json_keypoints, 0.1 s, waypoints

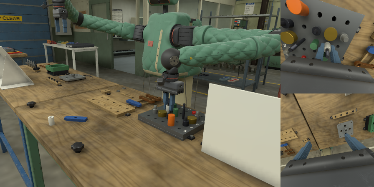R 737 -228 362, 0 0 -100, 0 -100 0, 110. L 584 545 54, 1 0 -100, 6 -100 0, 20. Base. Camera 1212 1095 382, -61 -73 -31, -77 64 1
{"right": {"points": [737.4, -227.9, 482.4, 737.1, -163.2, 362.3, 737.2, -293.2, 362.6]}, "left": {"points": [583.4, 544.7, 174.3, 585.3, 524.8, 54.3, 582.9, 564.9, 54.3]}, "base": [0.0, 0.0, 0.000]}

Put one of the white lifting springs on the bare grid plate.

{"right": {"points": [736.3, -228.6, 482.9, 736.2, -163.7, 362.8, 736.2, -293.7, 362.9]}, "left": {"points": [583.1, 544.7, 171.7, 585.3, 519.7, 51.7, 582.4, 569.8, 51.7]}, "base": [0.0, -0.2, 0.000]}
